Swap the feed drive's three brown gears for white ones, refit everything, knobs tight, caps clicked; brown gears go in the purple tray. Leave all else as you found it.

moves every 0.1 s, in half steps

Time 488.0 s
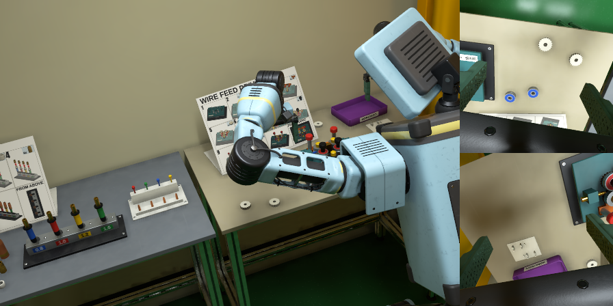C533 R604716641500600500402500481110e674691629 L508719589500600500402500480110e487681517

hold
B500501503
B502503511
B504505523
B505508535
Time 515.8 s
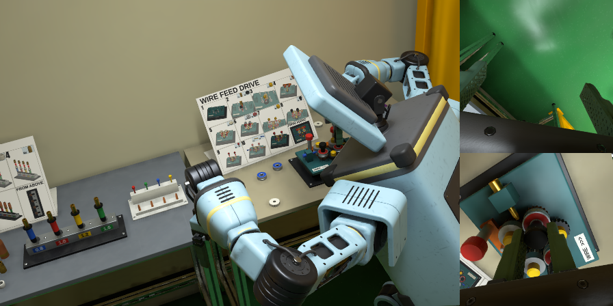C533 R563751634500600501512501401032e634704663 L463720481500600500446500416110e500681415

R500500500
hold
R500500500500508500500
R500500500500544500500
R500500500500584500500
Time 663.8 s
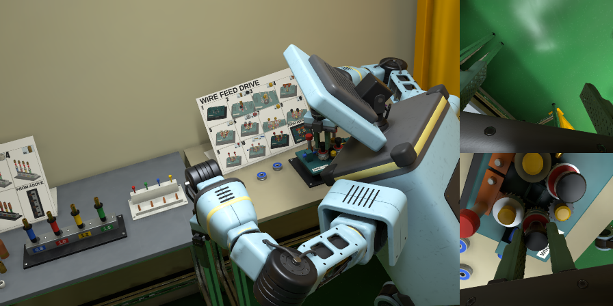C533 R548753630500600500581500442024e616708665 L463719481500600500446500416110e500680415

R502502501500524497500
hold
R500498500500492500500
R500498500500454500500
R498500499499414502500e500496500
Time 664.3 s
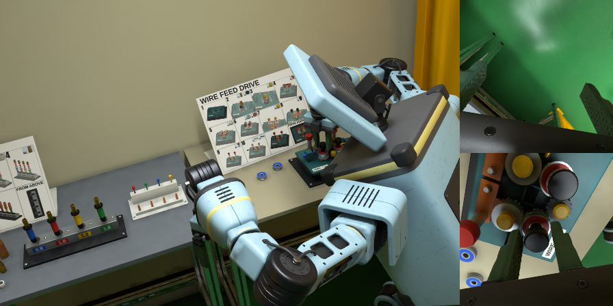C533 R549753630501600500583499444033e616709665 L463719481500600500446500416110e500680415

R498500499497394500500
R500500500499390502500
R500500500499390502500
R500500500499390502500
R500500500499390502500e498496499
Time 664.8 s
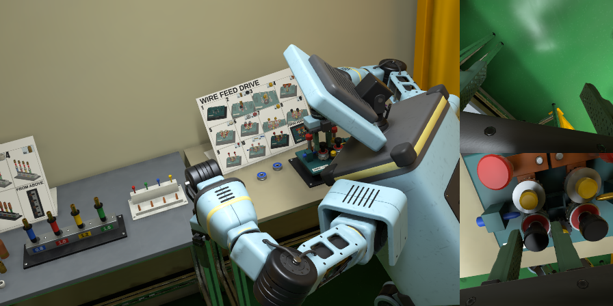C533 R549753630501600499591500541033e616710665 L463719481500600500446500416110e500680415

R500500500499392502500
R500500500499392502500
R500502500499390502500
R500500500499390502500
R500500500499390502500e500500500
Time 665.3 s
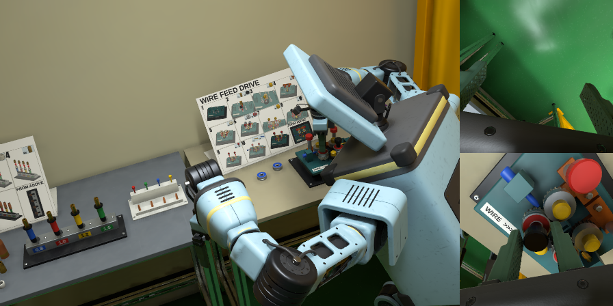C533 R549753630501600499512501599033e616711665 L463720481500600500446500416110e500680415

R500500500499390502500
R500498500499390502500
R500500500499392502500
R500500500499392502500e498496499
R500500500499390502500
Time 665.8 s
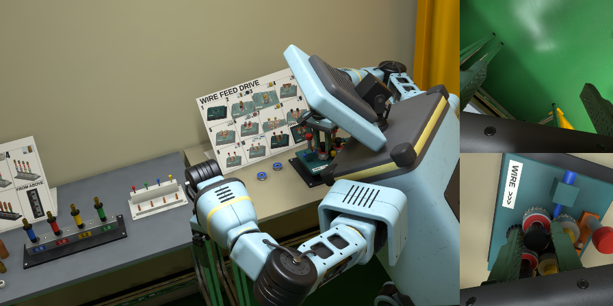C533 R549753630501600499422501562033e616711665 L463719481500600500446500416110e500680415

R500500500499390502500
R500502500500390500500
R499500502500392500500
R500500500497392500500e500498500
R500500500497390500500
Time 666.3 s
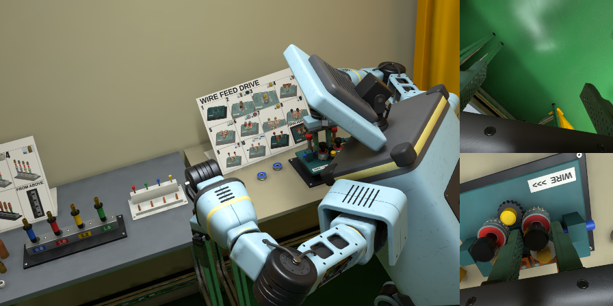C533 R549753630501600499406501465033e615712665 L463720481500600500446500416110e500680415

R500500500499390502500
R500500500499390502500
R500500500499390502500e500500500
R500500500499398502500
R500500500500436500500
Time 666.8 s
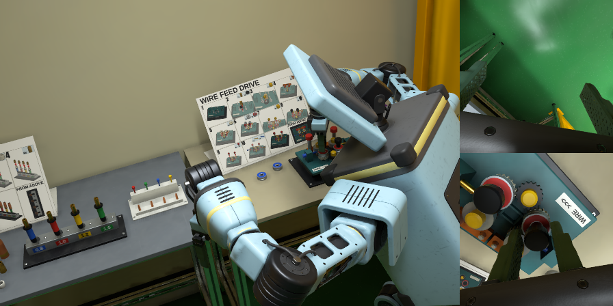C533 R549753630501600499480499402033e615712665 L463720481501600500446500416110e500681415

R500500500500478500500
hold
R500500500500500500467
hold
hold
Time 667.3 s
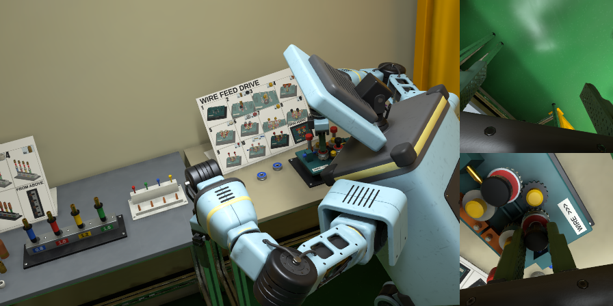C533 R548753630501600499490499401025e615713665 L463719481500600500446500416110e500680415

R502500501
hold
hold
R502500501501546498500
R502500501501594498500
R502500501501612498500e504494501
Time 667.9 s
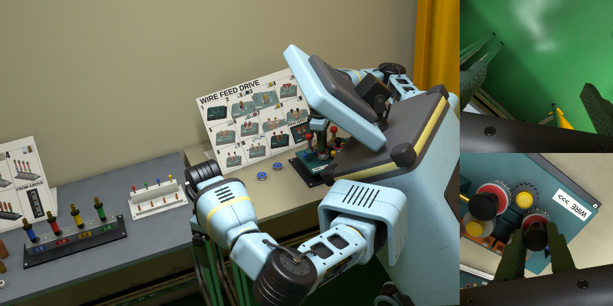C533 R548753630500600499448499414024e615713665 L463720481500600500446500416110e500680415

R502500501501610498500
R502500501503610497500
R502500501503612497500
R502500501503612497500e496492499
R502500501503612497500
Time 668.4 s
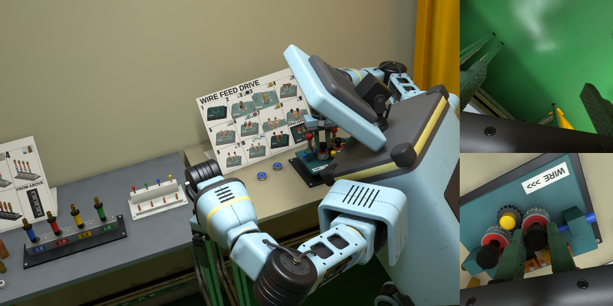C533 R549753630500600499400500501024e616712665 L463720481501600500446500416110e500681415

R500500500501610496500
R500500500501610496500
R500500500501612496500e497492500
R500500500501612496500
R500500500501610498500
